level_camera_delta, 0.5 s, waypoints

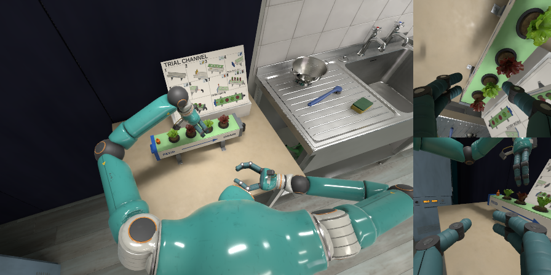R 113 777 371, -97 6 22, 21 -14 97, 34, tips 0 -26 145, 12 25 146, -12 25 147. L -55 708 566, 23 96 19, -66 1 75, 64, tips 0 41 145, 12 -39 147, -12 -40 146. Base. Camera 933, -2 81 59, 100 2 0

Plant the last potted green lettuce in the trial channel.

done
